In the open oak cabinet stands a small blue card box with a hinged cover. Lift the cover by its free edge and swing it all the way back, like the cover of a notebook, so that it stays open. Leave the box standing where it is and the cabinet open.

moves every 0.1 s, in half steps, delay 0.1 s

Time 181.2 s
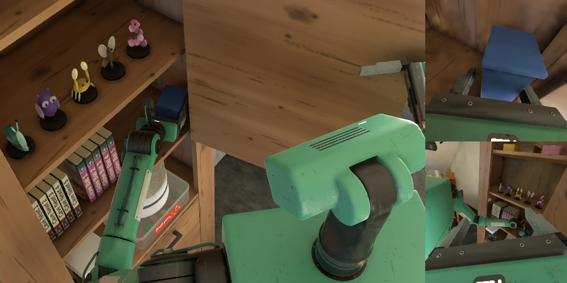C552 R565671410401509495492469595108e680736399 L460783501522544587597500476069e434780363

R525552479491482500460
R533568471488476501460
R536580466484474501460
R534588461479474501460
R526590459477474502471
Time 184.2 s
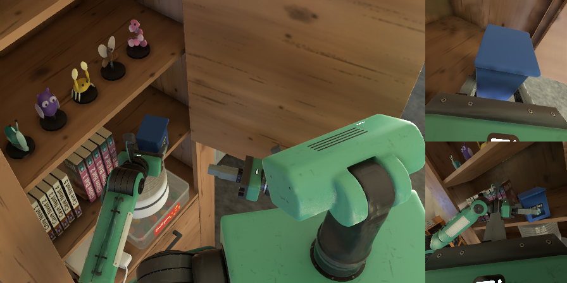C552 R488761438403492523521521595000e602797362 L450783472519544588598500479060e424781334

R444528586521520492500
R445528585520518494500
R445524576519516498500
R446518563516514499500
R449510547511510501500
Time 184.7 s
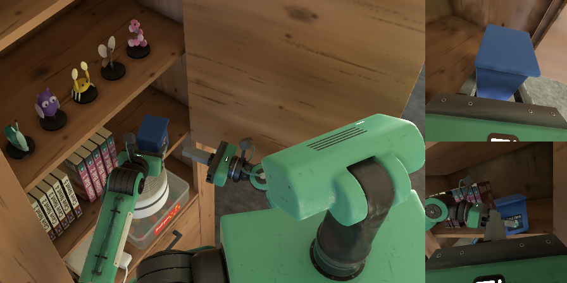C552 R471769458407491536535503593000e589793375 L450783472519544588598500479060e424781334

R455504534506506501500e453482529
R465502523504504500500e459486521
R476500513e471488515
R489498506
hold
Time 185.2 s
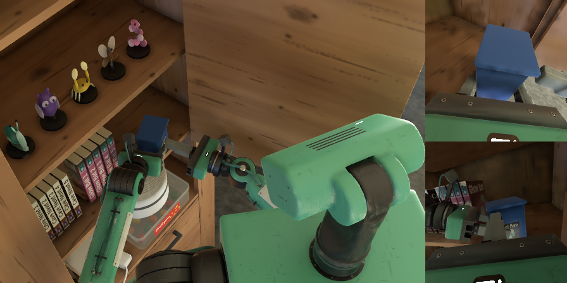C552 R462770463408489538538500593000e580790379 L450783472519544588598500479060e424781334

hold
hold
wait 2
R505494498 L504496497
hold
R506496496
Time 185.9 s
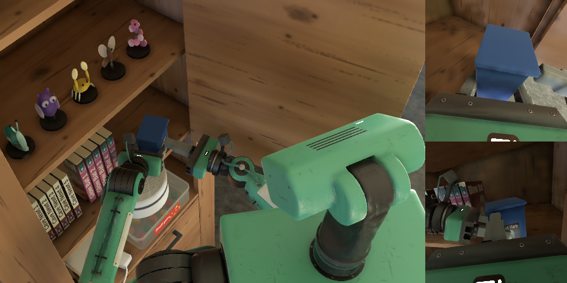C552 R462770464408490538538500592000e581790379 L451783472519544588598500479060e424781334

hold
hold
R500502496 L504498497
R499508493500502500500 L504502497499500502500
R496508494 L502506496
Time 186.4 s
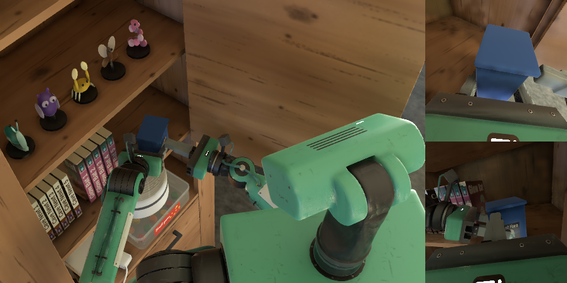C552 R462771463408490538539500592000e580790379 L451783472519544588598500479060e424781334

R494506499e500496515 L502508496497500501500
R489502504e503492526 L502512496
R489502506e502492525 L502516496495500502500
R489500504e495494515 L502518496
R492500503 L502522496493502501500
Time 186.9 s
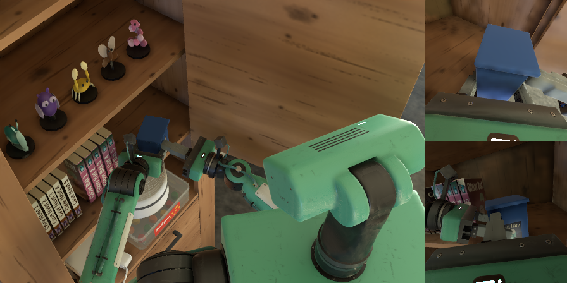C552 R459772464408490539539500592000e580789382 L451783472519544588598500479060e424781334

R492498503 L502524496
hold
R496498503 L502524496493500501500
hold
hold
R497492501499500497500
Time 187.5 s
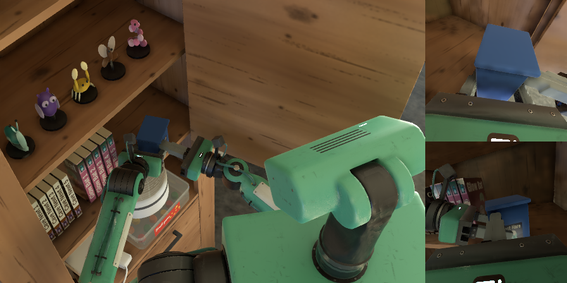C552 R459772464408490539539500592000e579788383 L451783471519544587598500479060e424780334

R497488501498500495500
R499480502 L502526496492500503500
R497476501499500497500e498496508 L500528496
R498478499 L500532496491500505500
R498476499 L500534496
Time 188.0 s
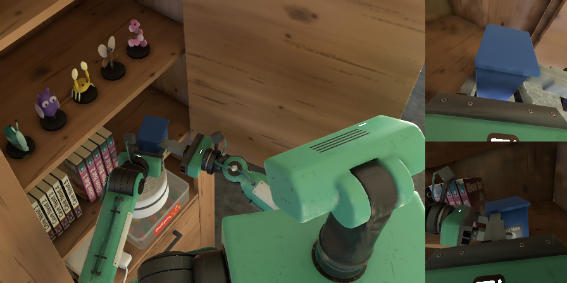C552 R459770464408495538539500592000e581788385 L451783471519545587598500478060e423780334

R500470500 L500536496490502507500
R503466499 L500538496
R501472498 L500540496490500507500
R500496500500500500500e506500507 L500542496490500507500
R499494502e507498512
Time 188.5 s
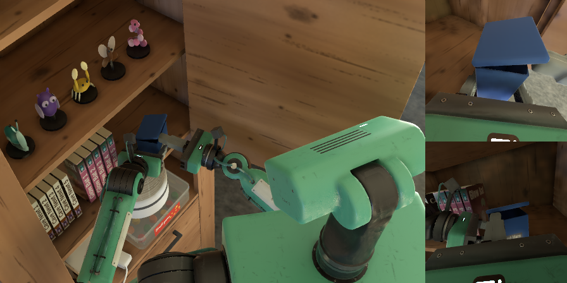C552 R459765464408494539539500592000e579787385 L450783471520545587597501478060e423780335

R499494502e507498512 L500544496
Re505498509 L500544496490500507500
hold
hold
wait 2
R496502503
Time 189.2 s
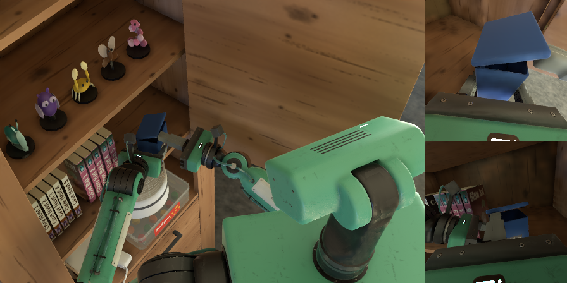C552 R459764464408494539539500592000e580787387 L450783471519545587597502477060e422780335

hold
R496502503
R497500501
hold
hold
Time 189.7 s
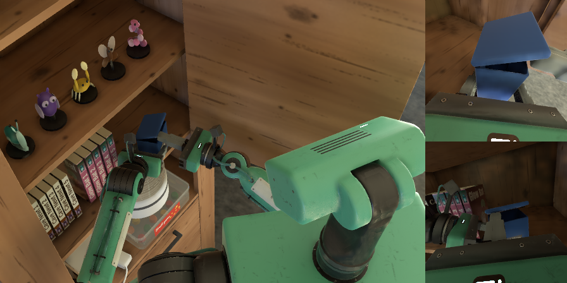C552 R458764464408494539539500592000e580787387 L450783471519545587597502477060e422780335

Re513496515
Re529490538
R500502500e539484549
Re535482547
Re527482541 L500544496490500507500
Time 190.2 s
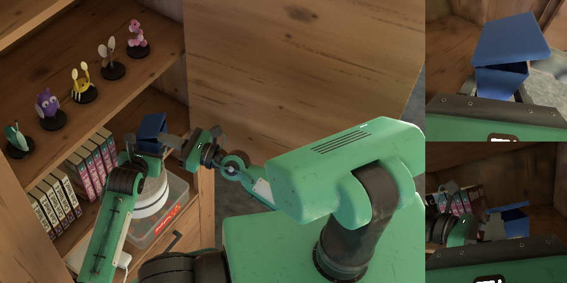C552 R458764464408494539539500592000e587784396 L450783471519545587597502477060e422780335

Re523484535
R496498503e512486526 L500542496
R490492511498502499500e493490514 L502536496492500503500
R485486517e478494505 L502532496493498501500
R484480521499504497500e471494502 L502526496494498499500
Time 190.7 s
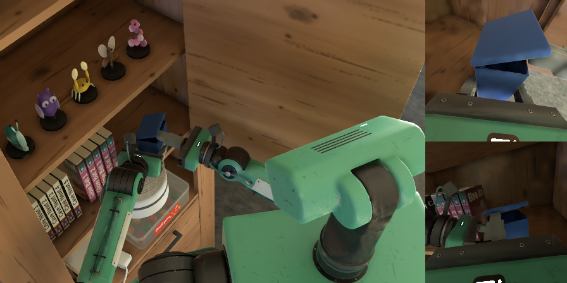C552 R456763466408494540540500592000e587781401 L450783471519545587597502477060e423780334

R484478525500504496500e466492502 L504520497496498498500
R483474527499504493500e462490502 L503514499
R482472529497504492500e460486506 L504508500499498497500
R479470530495504491500e456480508 L504504500
R476472528494502493500e455476512 L504502500502498496500
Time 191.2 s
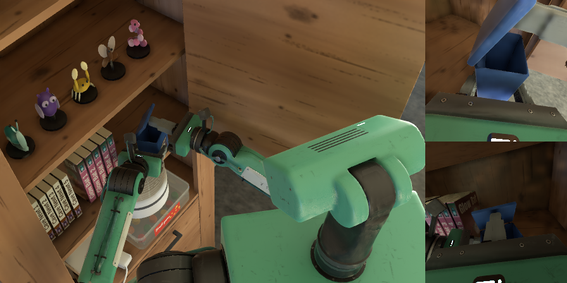C552 R451756474410501543543500590000e577778402 L450783471518546587598501479060e424781334

R476476528496502494500e456474515
R472482527497504492500e458472518 L505502498
R468490521498504495500e462470520
R466498515499504497500e465472514
R472506509e472478509
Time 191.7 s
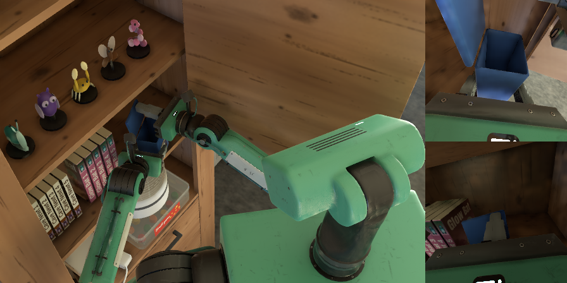C552 R442753481411507545545500589000e567771406 L450783472518545587598501479060e424781334

R477508502500502500500e479482508
R483510503e486484511
R488508501e490486511
R493508501e494490508 L507504499501502503500
Re495492506 L508504497
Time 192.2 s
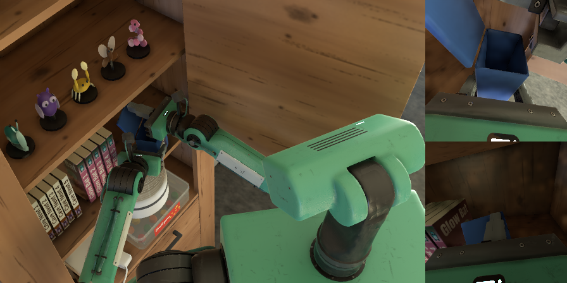C552 R438754482411506546546500589000e564768407 L450783472519546587598498480060e424781334

hold
hold
R511502492 L508502497
R522498486 L508498497
R533496480 L507496499503502504500
R542490476e530524488 L505492498
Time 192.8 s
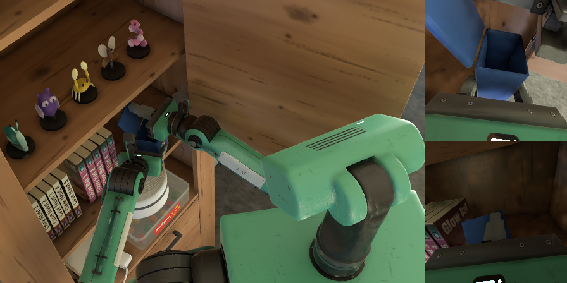C552 R440755481411507546546500589000e566770406 L450783472518545587598500479060e424781334

R555494468e541530484 L504492497503500499500
R564496462501498498500e551534480 L504494500
R571500456499498497500e558534476 L507492508
R575500453e563534474 L511488518
R577502454498498499500e565532473 L517490534500502500500
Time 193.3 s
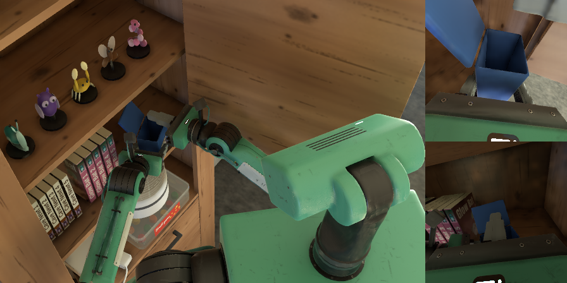C552 R454754473411508545546500589000e577779400 L451782473519544588598500479060e425781335

R577506450499496497500e567530474 L521496545502504501500
R577508443497496496500e571528471 L523496550502504501500
R579510440498496495500 L524496549500504500500
R580510438498496495500 L522496543500504500500
R579510435498496495500 L522498539500506500500
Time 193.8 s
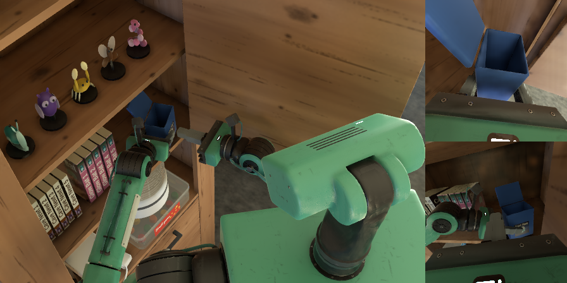C552 R476756458411512543543499590000e600789389 L456781486522544587597500476060e428781350

R573508439498496495500 L522498537502506501500
R565508446497496496500 L521498534502506501500
R549506461497496496500 L516500527500506500500
R534504474 L513500519
R515502487 L509502513
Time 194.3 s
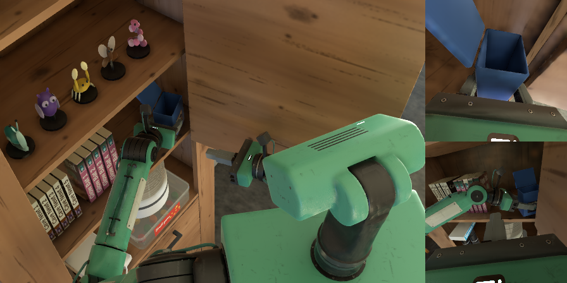C552 R493758445410517540540500591000e614791381 L461781495526544586596500471060e429779359

R505500494 L507504508
hold
hold
hold
hold
hold
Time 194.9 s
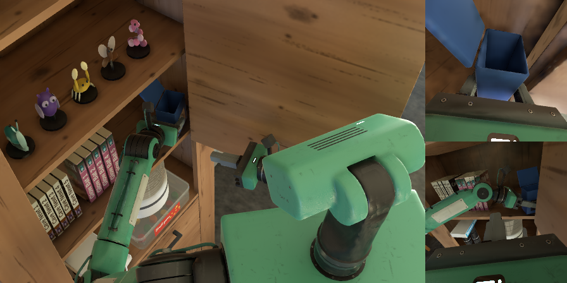C552 R494758444410517540540500592000e615791381 L462782497527544586596500471060e430779360

R504498495 L503498499
hold
L504496497
R504498497
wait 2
L501500498
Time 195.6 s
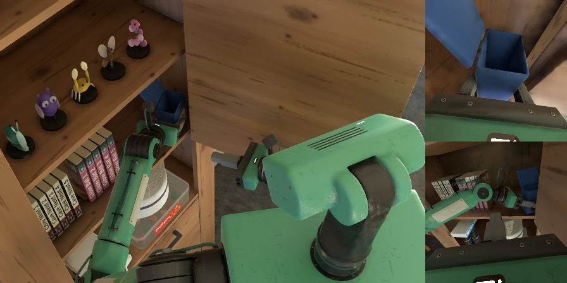C552 R494758443410517540540500592000e616791380 L462782497526544586596500471060e430779360

L501504498
hold
hold
R501498498500500500540 L504500497500500500510
hold
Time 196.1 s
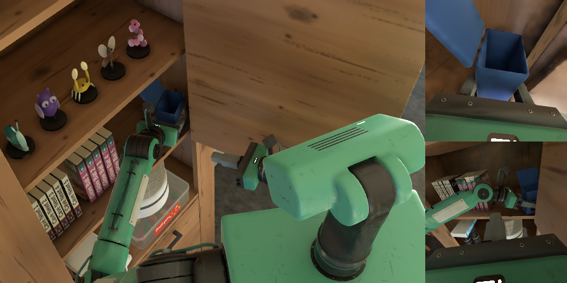C552 R494758443410517540540500592004e616791380 L462783497526544586596500471060e430779360

hold
hold
hold
R504498497
L501496494
L497494483
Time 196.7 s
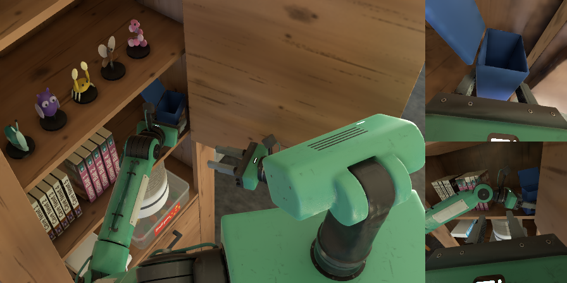C552 R494758443410517540540500592040e615791380 L462783497526544586596500471070e430779360

L492490470
L489488462
L488488455500498500500
L489490448500496500500
L490488440500494500500
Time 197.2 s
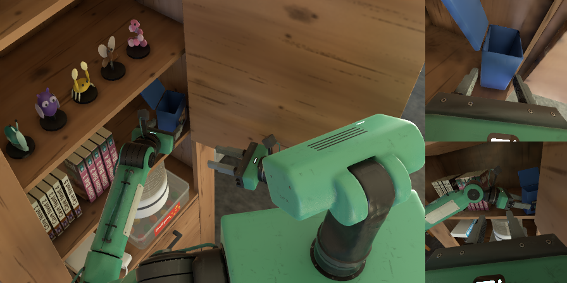C552 R494758443410517540540500592040e616791380 L459781488526544586596500472070e427780353

L490486431500492500500
L493486421500490500500e507516433
L495486416500488500500e515518425
L497484412502488501500e516514424
L496484414500488500500e516510424
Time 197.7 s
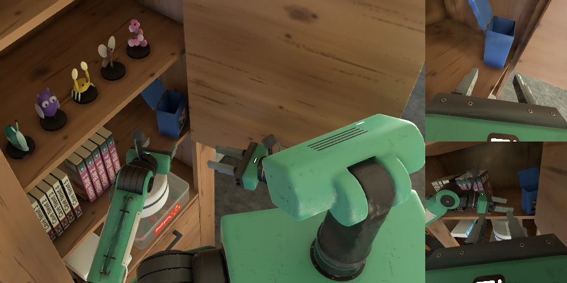C552 R494758443410517540540500592040e616791380 L457778466517544588598500481070e428783331

L496486423500490500500
L498490442500492500500
L502494463500494500500
L503496484
hold
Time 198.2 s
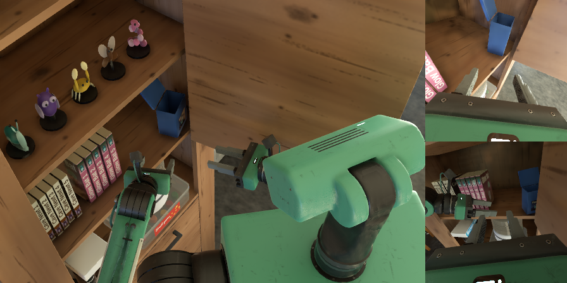C552 R494758443410517540540500592040e616791381 L456776453511544589599500488070e431784318

hold
L501498498
hold
hold
hold
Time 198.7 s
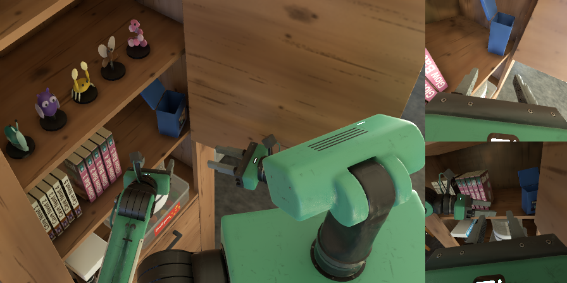C552 R494758443410517540540500592040e616791380 L456776453511544589599500487070e431784318

hold
hold
hold
hold
hold
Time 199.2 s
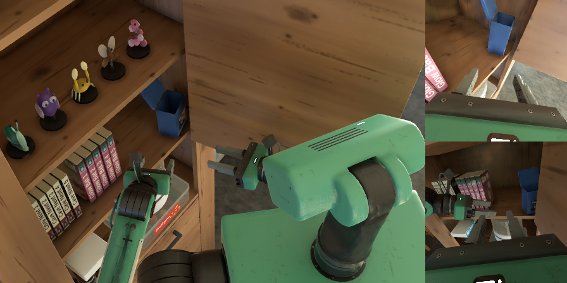C552 R494758443410517540540500592040e616791380 L456776453511544589599500487070e431784318

hold
hold
hold
hold
hold
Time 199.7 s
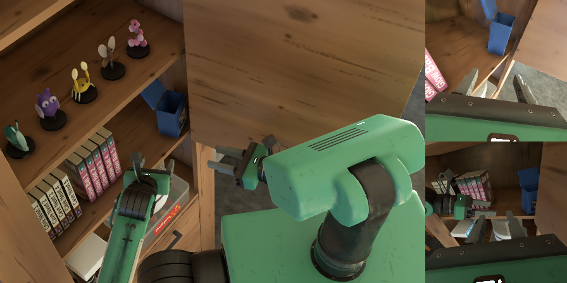C552 R494758443410517540540500592040e616791380 L456776453511544589599500487070e431784318

done
